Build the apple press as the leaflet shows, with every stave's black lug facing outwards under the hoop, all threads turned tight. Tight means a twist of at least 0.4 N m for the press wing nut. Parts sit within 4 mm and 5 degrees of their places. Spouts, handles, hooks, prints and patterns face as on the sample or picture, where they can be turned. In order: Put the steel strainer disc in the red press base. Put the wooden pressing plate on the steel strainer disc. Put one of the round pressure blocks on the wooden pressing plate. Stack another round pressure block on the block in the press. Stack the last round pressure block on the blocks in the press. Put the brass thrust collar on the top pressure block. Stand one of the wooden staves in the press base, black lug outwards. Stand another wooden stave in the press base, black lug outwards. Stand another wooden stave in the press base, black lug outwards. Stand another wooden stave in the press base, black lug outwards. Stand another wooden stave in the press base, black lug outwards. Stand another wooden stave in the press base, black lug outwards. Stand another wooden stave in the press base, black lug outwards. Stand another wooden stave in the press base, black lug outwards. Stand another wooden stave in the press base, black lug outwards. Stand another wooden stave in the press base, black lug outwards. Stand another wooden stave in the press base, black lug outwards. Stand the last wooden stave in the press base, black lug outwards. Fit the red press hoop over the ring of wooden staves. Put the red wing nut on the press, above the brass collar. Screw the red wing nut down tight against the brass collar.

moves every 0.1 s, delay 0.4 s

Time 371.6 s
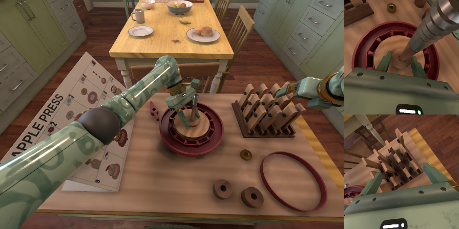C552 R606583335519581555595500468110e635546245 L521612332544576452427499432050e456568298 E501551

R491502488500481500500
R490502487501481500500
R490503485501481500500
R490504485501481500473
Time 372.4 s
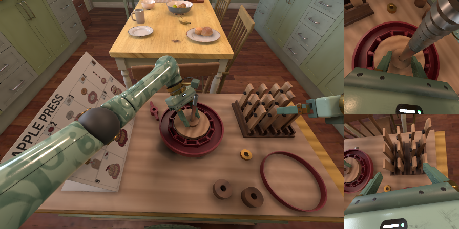C552 R598584323487580558597499523101e638528228 L521612332544576452427499432050e456568298 E501551

R489508482501480500500
R489508482501480500500
R488508481500481500500
R488509480500481500500
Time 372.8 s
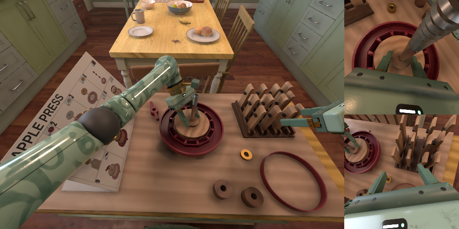C552 R593586317472580553589500546083e637523225 L521612332544576452427499432050e456568298 E501551

R489510481500480500500
R489510480500480500500
R489510480501481501500
R489510480501481501500
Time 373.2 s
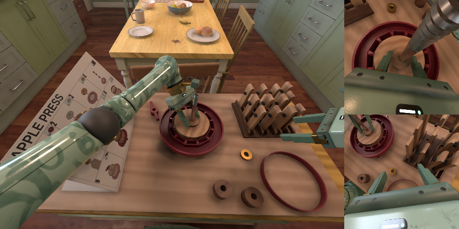C552 R588590308456579543570500572083e637521222 L521612332544576452427499432050e456568298 E501551

R489511481500480500500
R489511481500480500500
R489511481500481501500
R490512480500481501500
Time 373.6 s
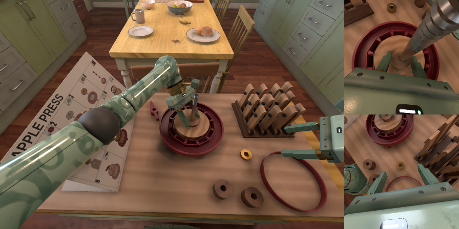C552 R583594300446578531549500587083e637522222 L521612332544576452427499432050e456568298 E501551

R491512481500481500500
R491512482500481500500
R491511483499481500500
R491511483499481500500
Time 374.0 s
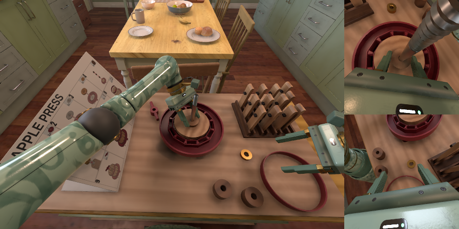C552 R579599292439578514523500597083e637525223 L521612332544576452427499432050e456568298 E501551

R492512483500481501500
R492513483500481501500
R492515483500481500500
R491516483500481500500
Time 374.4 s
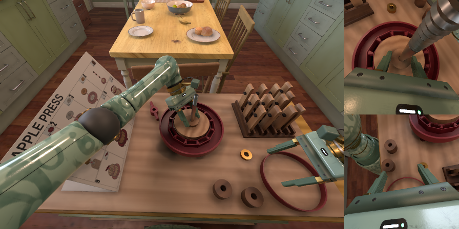C552 R575603284437578496494500600083e638529227 L521612332544576452427499432050e456568298 E501551

R491518485499485500500
R492518487499488500500
R494513492
R497507497500498500500
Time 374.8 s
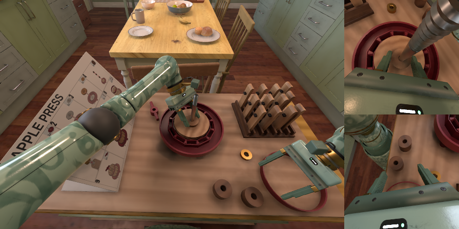C552 R571610276440577477463500593083e638538233 L521612332544576452427499432050e456568298 E501551

hold
hold
hold
R497504499
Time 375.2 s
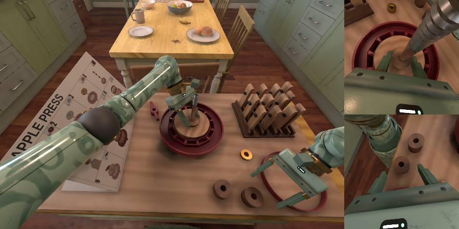C552 R568616272443577470453500588083e637543236 L521612332544576452427499432050e456568298 E501551

R493509496
R487516493
R484520492
R486517493
R490511495
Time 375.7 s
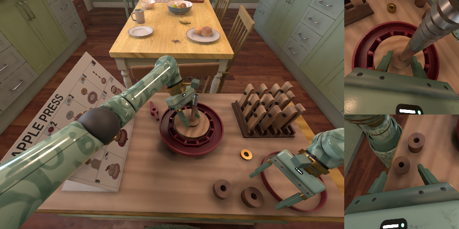C552 R567618271443577470453500588083e637544236 L521612332544576452427499432050e456568298 E501551

R495506497
hold
hold
R501499501500500500460
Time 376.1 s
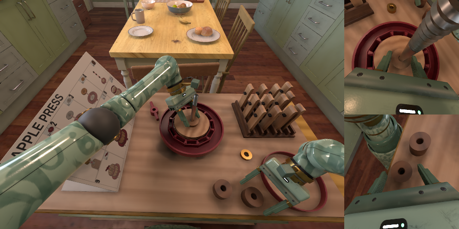C552 R562624268443577470453500588083e636549238 L521612332544576452427499432050e456568298 E501551

R501499501500500500460
R500500500500500500460
R500500500
hold
hold
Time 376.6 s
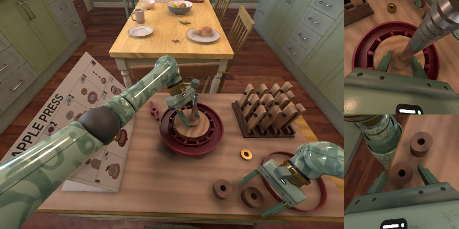C552 R561625268443577470453500588083e636550238 L521612332544576452427499432050e456568298 E501551

R500500500500500500460
R500500500500500500490
R500500500500500500490
R500497500500500500490
R500494500
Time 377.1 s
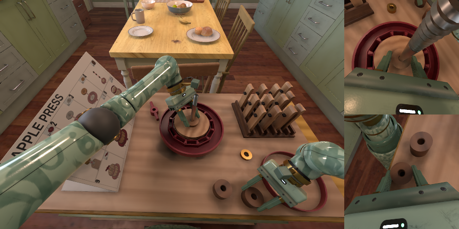C552 R561625268443577470453500588052e636550238 L521612332544576452427499432050e456568298 E501551

R500493501
R500494501
R500496500
R500498500
hold
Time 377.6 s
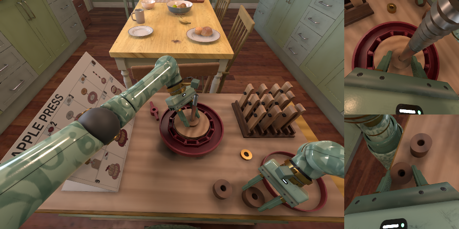C552 R561624268443577470453500588052e636549238 L521612332544576452427499432050e456568298 E501551

hold
R500495500 L500502501501499500520
R500489500 L499501501
R500481500 L496497503
R500476500 L493490506
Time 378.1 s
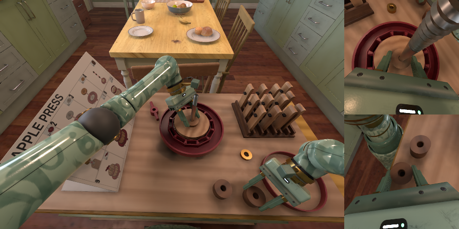C552 R561622268443577470453500588052e636548237 L521612332544576452427499432050e456568298 E501551

R499479500 L489479511500500500500
R499486499 L485473514
R500493500 L487474513
L491477509
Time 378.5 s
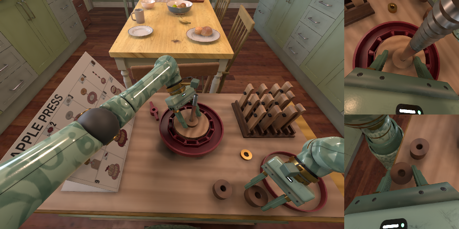C552 R561617268443577470453500588052e637544236 L520612333544577453427500431070e455567299 E501551

L496472503
L499463500
L500452499
L500448499
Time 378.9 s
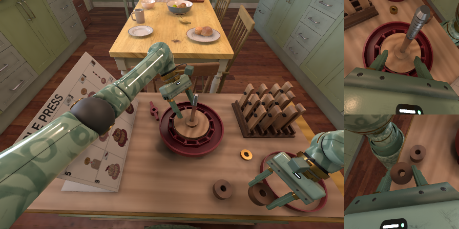C552 R561612268443577470453500588052e637542235 L515601338544577453427499431070e454560302 E501551

L500448499
L500454499
L500466499
L500479499
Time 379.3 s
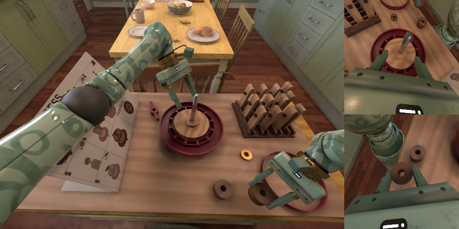C552 R561612268443577470453500588052e637542235 L514584339544577453427500431070e451552305 E501551

L500490499
hold
hold
hold
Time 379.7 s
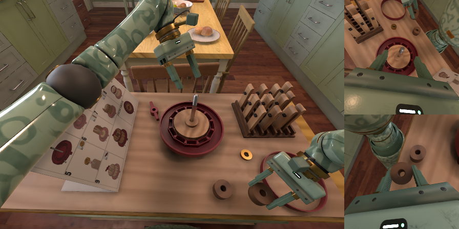C552 R561612268443577470453500588052e637542235 L514568339544577453427499431070e451543306 E501551

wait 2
B495499507
B487496521
B477493536
B469491549
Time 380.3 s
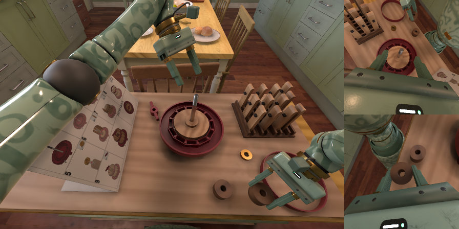C552 R561612268443577470453500588052e637542235 L514566339544577453427499431070e451542306 E501551

B462488560
L499499499 B458486568
B455485572
B454485573
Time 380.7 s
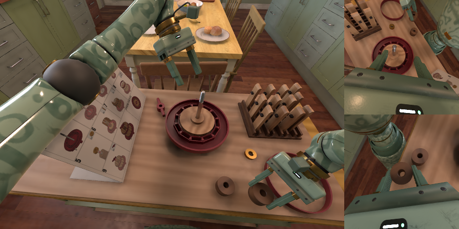C552 R561612268443576470453500588052e637542235 L514566339544577453427499431070e451542306 E501551

B455485573
B459486567
B464488557
B470491547
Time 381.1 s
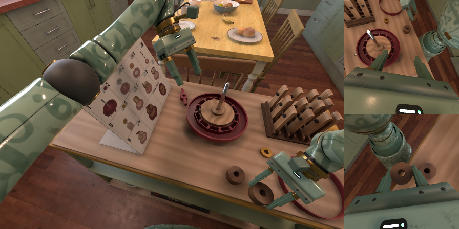C552 R561612268443577470453500588052e637542234 L514566339544577453427499431070e454542310 E501551

B479494534
B489497519
hold
hold
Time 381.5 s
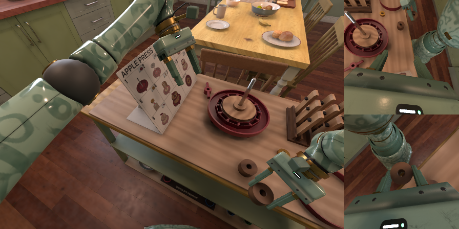C552 R561612268443577470453500588052e637542235 L514566339544577453427499431070e451542307 E501551

hold
hold
E498500
E483495
